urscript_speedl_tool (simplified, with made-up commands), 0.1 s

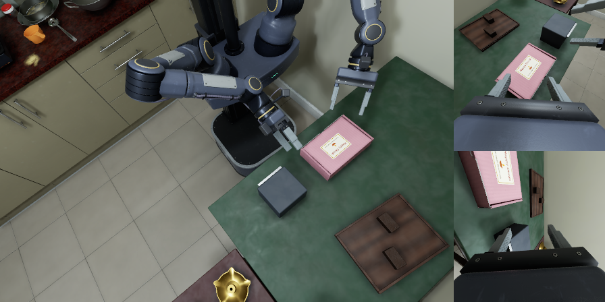R 69 782 369, 54 48 -69, 29 -88 -38, 77. L 251 777 485, -25 69 -68, -93 3 37, 77. Base. Camera 931, -16 89 42, 98 18 0

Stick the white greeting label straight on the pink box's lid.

halt
